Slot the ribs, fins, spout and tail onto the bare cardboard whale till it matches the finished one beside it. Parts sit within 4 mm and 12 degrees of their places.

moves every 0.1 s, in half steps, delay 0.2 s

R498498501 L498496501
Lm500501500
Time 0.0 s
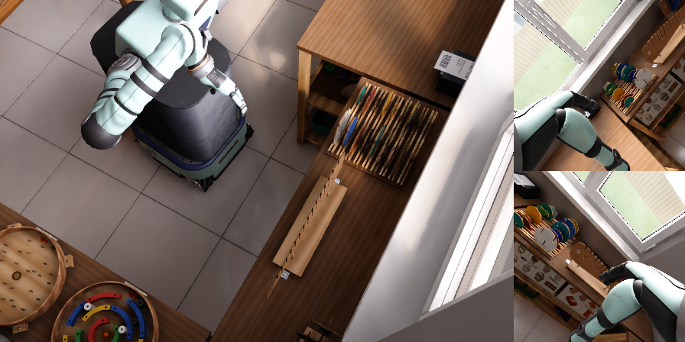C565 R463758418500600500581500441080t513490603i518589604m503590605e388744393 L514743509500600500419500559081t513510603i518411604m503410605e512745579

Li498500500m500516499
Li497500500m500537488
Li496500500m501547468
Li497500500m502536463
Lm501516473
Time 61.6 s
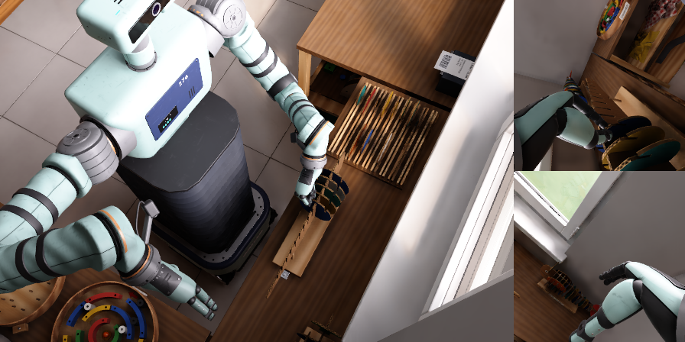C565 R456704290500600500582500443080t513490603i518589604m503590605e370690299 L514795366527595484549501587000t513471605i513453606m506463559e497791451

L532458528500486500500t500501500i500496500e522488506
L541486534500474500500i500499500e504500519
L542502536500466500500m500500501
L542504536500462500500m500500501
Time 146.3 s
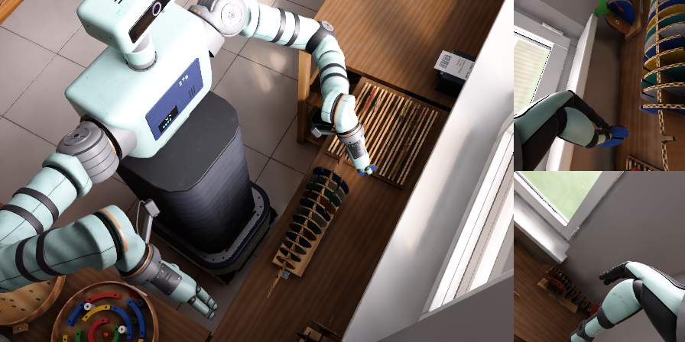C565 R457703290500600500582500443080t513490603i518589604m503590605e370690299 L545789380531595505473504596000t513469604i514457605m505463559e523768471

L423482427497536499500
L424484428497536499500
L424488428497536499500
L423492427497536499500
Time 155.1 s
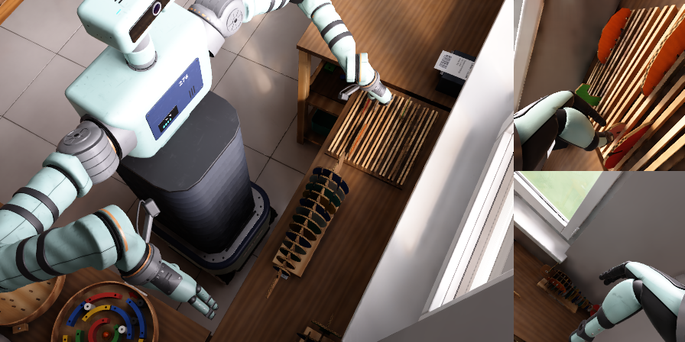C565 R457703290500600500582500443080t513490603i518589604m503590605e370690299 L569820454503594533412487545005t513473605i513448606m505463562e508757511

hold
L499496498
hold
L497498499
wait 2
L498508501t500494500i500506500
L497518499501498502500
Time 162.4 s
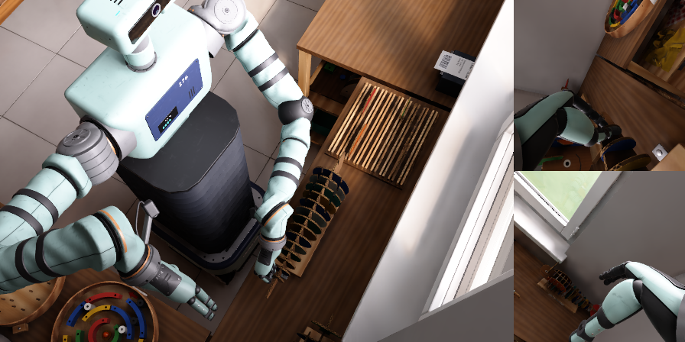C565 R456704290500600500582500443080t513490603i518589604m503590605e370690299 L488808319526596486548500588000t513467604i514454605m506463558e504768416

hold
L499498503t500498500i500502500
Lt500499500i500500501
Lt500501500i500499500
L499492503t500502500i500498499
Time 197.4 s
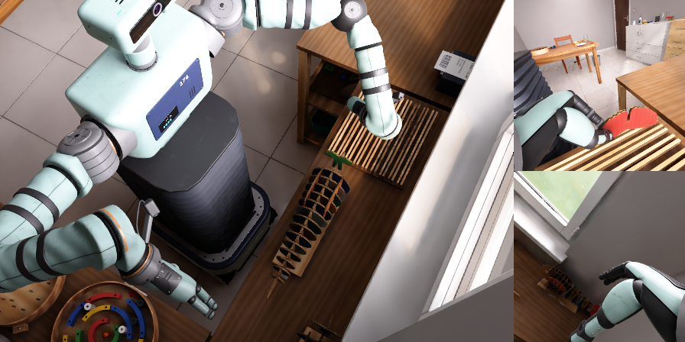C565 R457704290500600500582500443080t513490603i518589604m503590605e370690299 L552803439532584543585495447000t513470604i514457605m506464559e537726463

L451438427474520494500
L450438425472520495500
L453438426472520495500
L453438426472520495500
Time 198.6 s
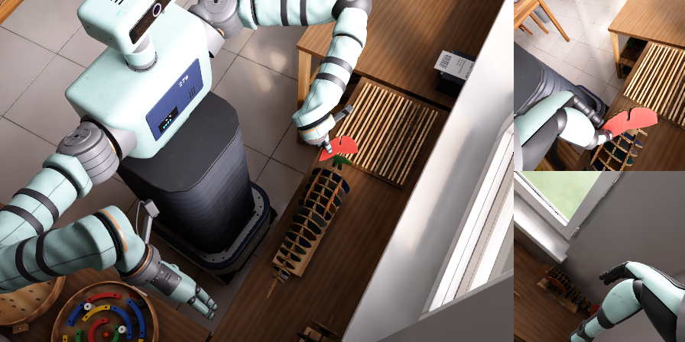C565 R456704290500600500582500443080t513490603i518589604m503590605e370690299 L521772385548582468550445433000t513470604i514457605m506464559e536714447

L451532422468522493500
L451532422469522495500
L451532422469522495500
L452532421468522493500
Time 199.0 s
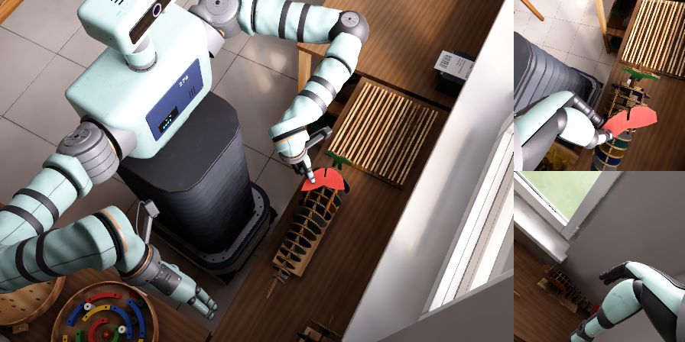C565 R456704290500600500582500443080t513490603i518589604m503590605e370690299 L510777366544569443536428441000t513470605i514457605m506464559e534725436

L452532421468522493500e472580463
L451534422468524493500
L452534421468524493500
L452534421468522493500
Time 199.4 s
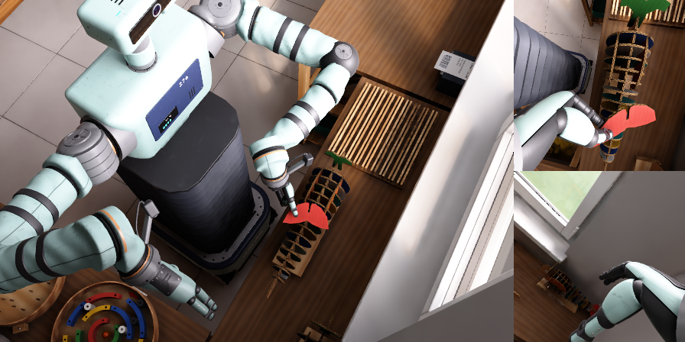C565 R456704290500600500582500443080t513490603i518589604m503590605e370691299 L499784347536552423524415453000t513470605i514457605m506464558e528741426

L452534421468522493500
L452534421468522493500
L454536420468522493500
L455536422468522493500
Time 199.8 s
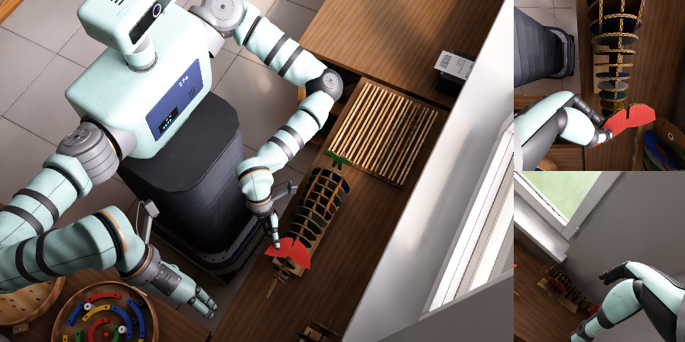C565 R456704290500600500582500443080t513490603i518589604m503590605e370690299 L489790328524531408513405471000t513470605i514457605m506464558e518753419

L452534421474520494500
L453538423481516495500
L460552435489508497500
L470564452
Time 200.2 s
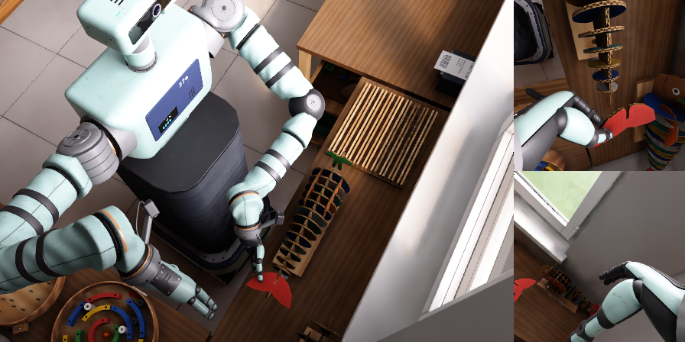C565 R456704290500600500582500443080t513490603i518589604m503590605e370690299 L478797309510511401506401489000t513470605i514457605m506464558e506760410

L484564477e452506472
L497554495
L502530503
hold
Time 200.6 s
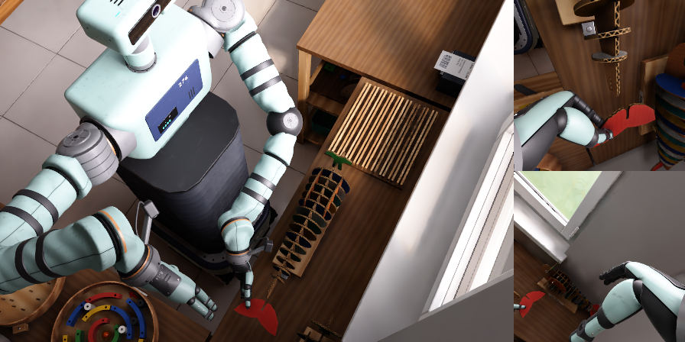C565 R456704290500600500582500443080t513490603i518589604m503590605e370690299 L472810300508508401504400493000t513470605i514457605m506464558e496763405

hold
hold
L499498503
hold
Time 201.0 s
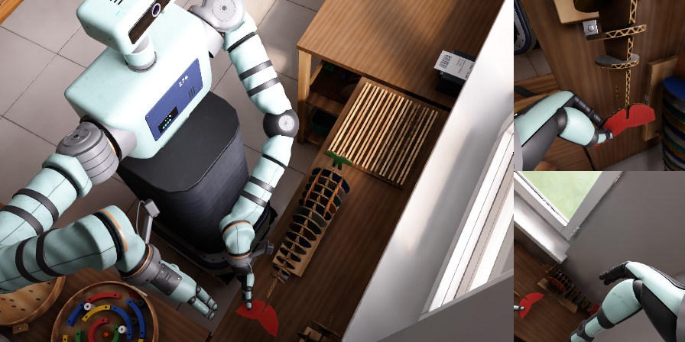C565 R456704290500600500582500443080t513490603i518589604m503590605e370690299 L473813300508508401505400492000t513470605i514457605m506464558e495763405

L500498504t500495498i500500499
hold
hold
hold
L498500513493496500500e502508508
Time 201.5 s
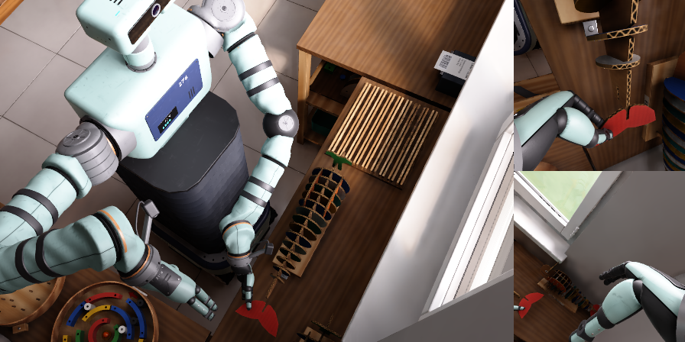C565 R456704290500600500582500443080t513490603i518589604m503590605e370690299 L473813300508508401504400492000t513470605i514457605m506464558e495763405

L494504522486494499500e505518516
L502502527488494500500e511516519
L509498527496496500500e515510519
L512496525
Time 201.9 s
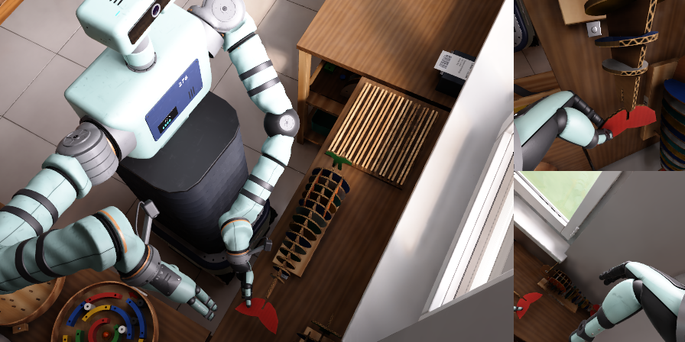C565 R456704290500600500582500443080t513490603i518589604m503590605e370690299 L472814303511502401504400499000t513470604i514457605m506464558e497766408

L510496522500498500500
hold
L500496504
hold
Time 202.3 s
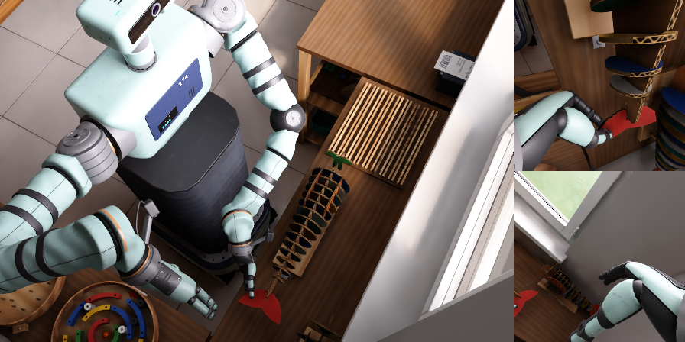C565 R457704290500600500582500443080t513490603i518589604m503590605e370690299 L475814308513501401504400499000t513470604i514457605m506464558e500767411

hold
L501498506500498500500
L502498508501498502500
L505496509
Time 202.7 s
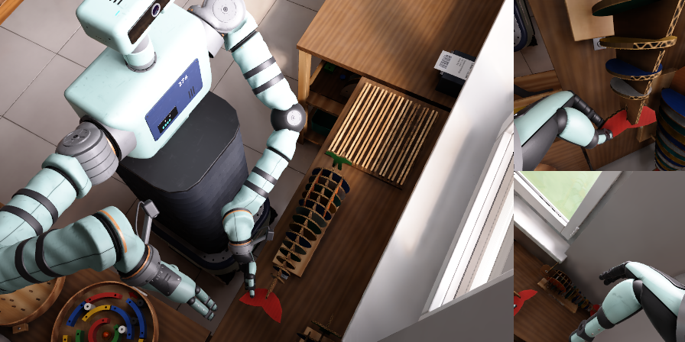C565 R456704290500600500582500443080t513490603i518589604m503590605e370690299 L475814308514501401504400499000t513470604i514457605m506464558e500767411

L507496512
L506496515
L505498513
L503498510
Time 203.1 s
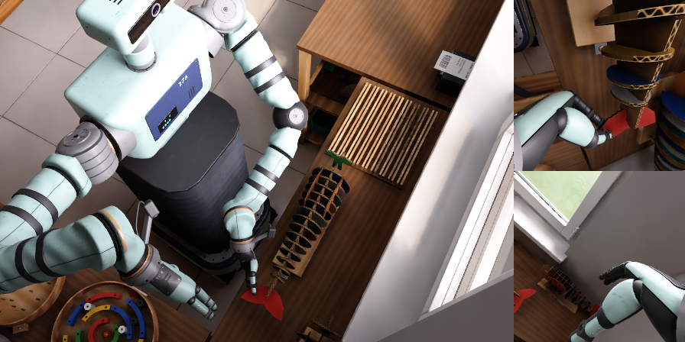C565 R456704290500600500582500443080t513490603i518589604m503590605e370690299 L476814310514502401505400499000t513470604i514457605m506464558e502767413

hold
hold
hold
L503496510
L507496517
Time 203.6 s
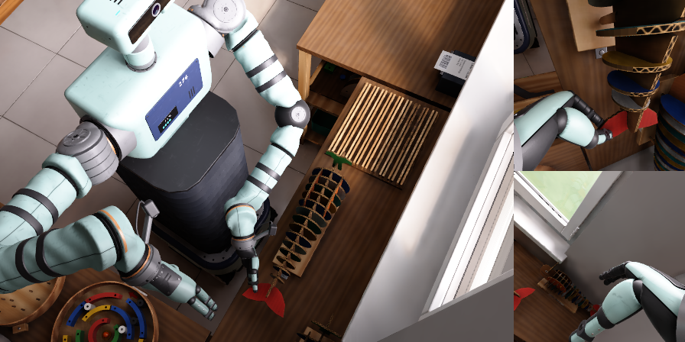C565 R456704290500600500582500443080t513490603i518589604m503590605e370690299 L477814311514502401505400499000t513470604i514457605m506464558e503768414

L509496520
L510496517
L504496511
hold
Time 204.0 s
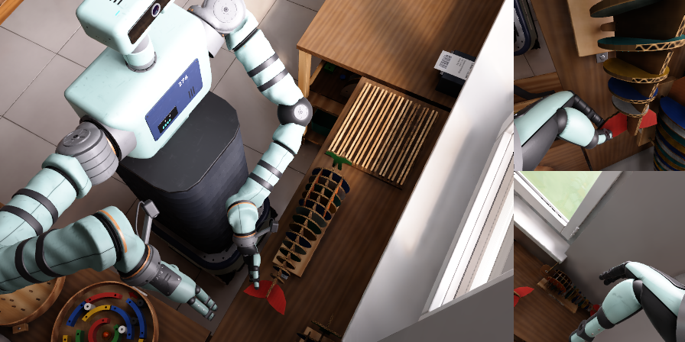C565 R456704290500600500582500443080t513490603i518589604m503590605e370690299 L478814314514502401505400499000t513469604i514457606m506464558e505768417

hold
hold
Lt501496499
L500498504t500499500
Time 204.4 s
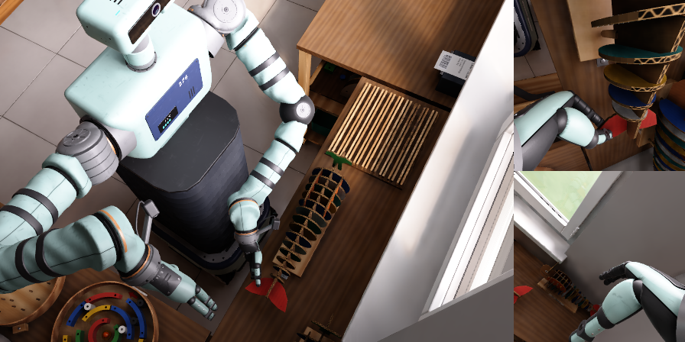C565 R456704290500600500582500443080t513490603i518589604m503590605e370690299 L478814315514502401505400499000t513469604i514456606m506464558e506768417

Lt500501500i500499500
L500496507t500501500
L497496518t500502500i499497501
L496496530t500502500i499495501
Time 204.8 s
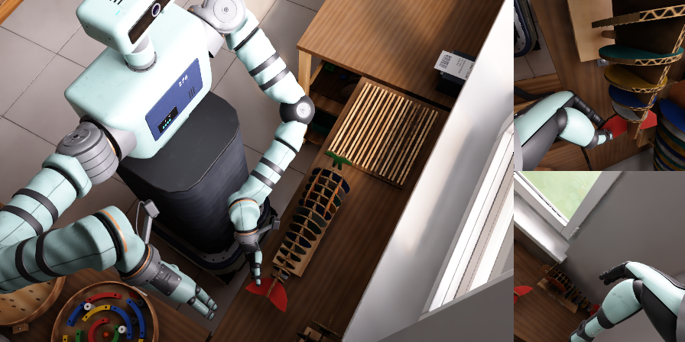C565 R456704290500600500582500443080t513490603i518589604m503590605e370690299 L479814315514502401505400499000t512471605i514457605m506464558e506768417

L495496540t501505500i499490501m500500501
L494492542t500503500i499491500m500500502
L490470531t500501500m500500503
L485446518t500498500i500497499
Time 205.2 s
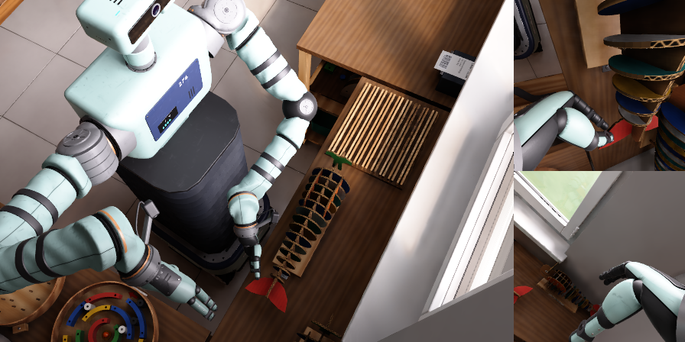C565 R456704290500600500582500443080t513490603i518589604m503590605e370690299 L478814321514502401505400499004t513475605i513453606m506464559e509770423

L473432518i500499499m500500502
L460428523
L451436528
L451446528
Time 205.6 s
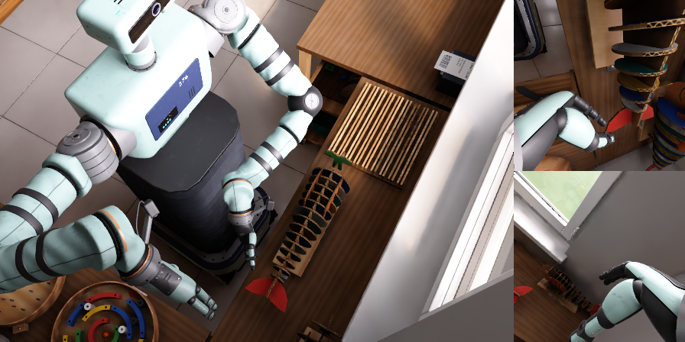C565 R456704290500600500582500443080t513490603i518589604m503590605e370690299 L473803326514502401505400499005t513474605i513449605m506464562e511767423

L458458524
L470472520
L482484513500500500500
hold
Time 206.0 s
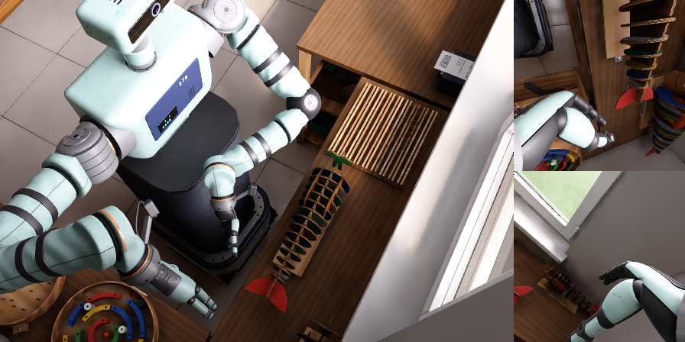C565 R456703290500600500582500443080t513490603i518589604m503590605e370690299 L463792331514502401505400499005t513473605i513449605m506464562e509768422

hold
hold
hold
hold
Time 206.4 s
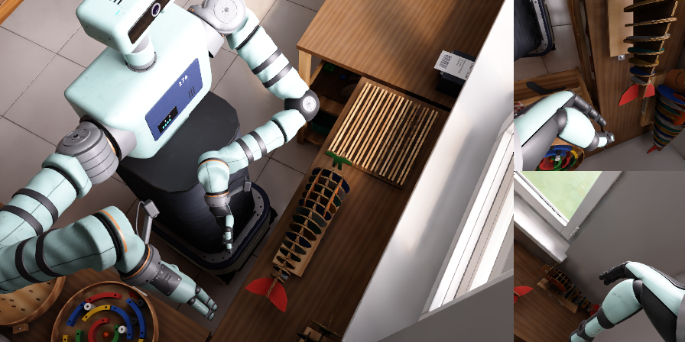C565 R456704290500600500582500443080t513490603i518589604m503590605e370690299 L462791332514502401505400499005t513473605i513449605m506464562e509769421

hold
hold
hold
hold
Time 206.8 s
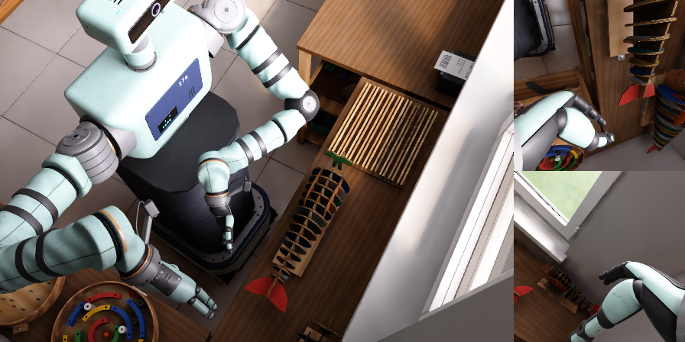C565 R456704290500600500582500443080t513490603i518589604m503590605e370690299 L462791332514502401505400499005t513473605i513449605m506464562e509769421

hold
hold
hold
hold
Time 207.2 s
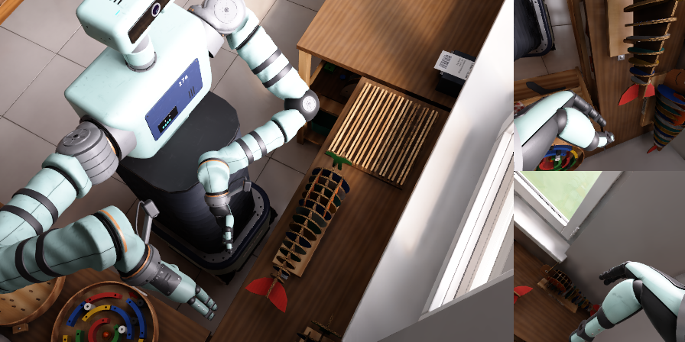C565 R456704290500600500582500443080t513490603i518589604m503590605e370690299 L462791332514502401505400499005t513473605i513449605m506464562e509769421

done
